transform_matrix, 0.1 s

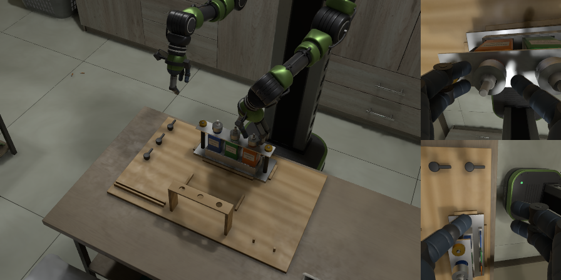R 553 -244 243, -17 -2 -98, -98 -12 17, 42, tips 0 -30 146, 12 30 146, -12 29 147. L 602 66 170, 3 17 -98, -18 -97 -17, 43, tips 0 31 145, 12 -29 146, -12 -30 146. Base. Camera 1619 421 1298, -61 -31 -73, -46 89 1
right matrix: 0.119 -0.978 -0.173 0.553 -0.993 -0.117 -0.023 -0.244 0.003 0.174 -0.985 0.243; gripper: 0.042; thumb: 0.000 -0.030 0.146; index: 0.012 0.030 0.146; middle: -0.012 0.029 0.147
left matrix: 0.983 -0.179 0.032 0.602 -0.181 -0.968 0.171 0.066 0.000 -0.174 -0.985 0.170; gripper: 0.043; thumb: 0.000 0.031 0.145; index: 0.012 -0.029 0.146; middle: -0.012 -0.030 0.146
base: 0.000 0.000 0.000

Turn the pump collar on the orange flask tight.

right matrix: 0.119 -0.978 -0.173 0.553 -0.993 -0.117 -0.024 -0.244 0.003 0.174 -0.985 0.243; gripper: 0.043; middle: -0.012 0.030 0.146
left matrix: 0.983 -0.178 0.034 0.603 -0.181 -0.969 0.169 0.066 0.003 -0.173 -0.985 0.167
